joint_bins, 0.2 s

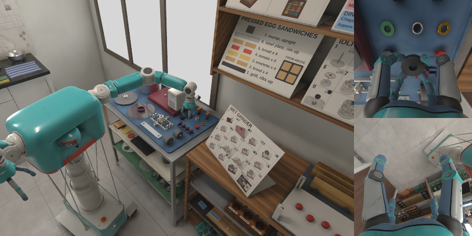R joints 12 146 8 108 -32 87 110, 315 -368 335, 0 0 -100, 0 100 0, 126, tips 0 -73 123, 72 0 123, 0 72 123, -72 0 123. L joints 70 86 -75 64 -77 81 22, 470 622 75, 1 -1 -100, 87 49 1, 43, tips 0 28 122, 28 0 122, 0 -28 123, -29 0 123. Torso joints 360. Base. Camera 1061 -451 1035, -42 66 -63, 84 54 0

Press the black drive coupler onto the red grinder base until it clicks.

128 128 128 128 128 128 128 255 128 128 128 128 128 128 128 128 128 128 128 128 150 148 121 147 133 145 134 58 128 128 128 128 128 128 128 128 128 128 128 128 128 128 128 128
